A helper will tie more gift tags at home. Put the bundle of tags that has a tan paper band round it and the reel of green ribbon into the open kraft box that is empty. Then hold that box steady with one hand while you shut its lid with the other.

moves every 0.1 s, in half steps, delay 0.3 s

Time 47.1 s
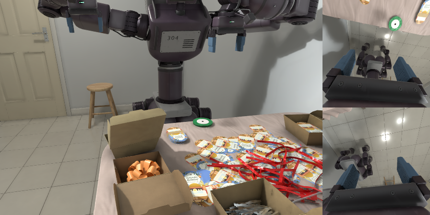C520 R430500463500600500402500483094e372469525 L557517447500600500402500482094e637483477

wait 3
R498502499
R496502499500502500500
R495504496501504498500
R495504496499504497500e497510503
R493506496499504497500e497512503
R491506495499504497500e497514503
R491508495499504497500e497514503
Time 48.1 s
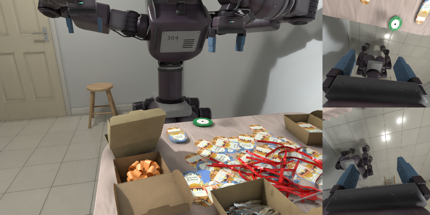C520 R429500463501600500401501484094e371469526 L557517447500600500402500482094e637483477

R491508495499506496500e497516503
R489510495499506496500e497516503
R490512493499506496500e494520505
R488514490499508496500e494520505
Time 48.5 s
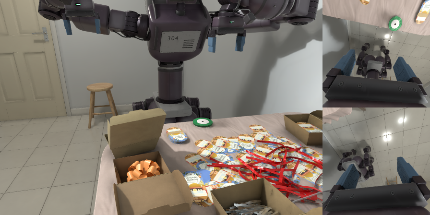C520 R428502462503600499401503487094e371472527 L557517447500600500402500482094e637483477

R488516490499508496500e494522505
R488518490500508494500e494526505
R488520490500508494500e497524501
R489520488500508494500e495528503
